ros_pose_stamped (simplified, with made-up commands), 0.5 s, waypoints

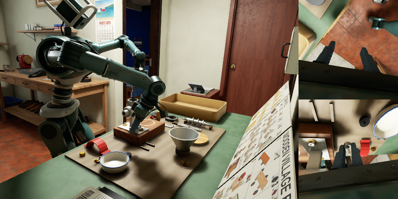R 404 -398 111, -40 14 -91, -33 -95 0, 15. L 421 143 164, 0 0 -100, -99 11 0, 62. Base. Camera 427 -1159 450, 5 96 -27, 100 -4 3
right_pose: {position: {x: 0.4036, y: -0.3975, z: 0.1114}, orientation: {x: -0.963, y: 0.162, z: 0.213, w: 0.035}}
right_gripper: {position: 0.0150}
left_pose: {position: {x: 0.4207, y: 0.1432, z: 0.1642}, orientation: {x: -0.666, y: 0.746, z: 0.002, w: 0.001}}
left_gripper: {position: 0.0625}
base: {forward: 0.0000, left: 0.0000, turn_left: 0.000}

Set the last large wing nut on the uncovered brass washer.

right_pose: {position: {x: 0.4033, y: -0.3976, z: 0.1115}, orientation: {x: -0.963, y: 0.162, z: 0.213, w: 0.035}}
right_gripper: {position: 0.0095}
left_pose: {position: {x: 0.4205, y: 0.1432, z: 0.1644}, orientation: {x: -0.667, y: 0.745, z: 0.002, w: 0.001}}
left_gripper: {position: 0.0630}
base: {forward: 0.0028, left: 0.0072, turn_left: -0.085}
